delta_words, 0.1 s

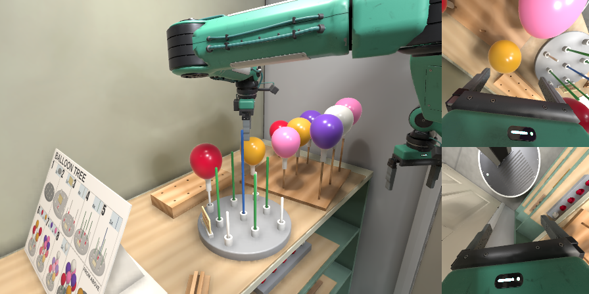R 535 447 709, 0 100 0, -100 0 -1, 110. L 78 336 925, 0 100 -1, -14 -1 -99, 110. Base. Camera 569, -2 39 92, 100 5 0

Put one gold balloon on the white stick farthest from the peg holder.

R right 0 L right 17 down 18 away 23 tipaway 0 B500500500
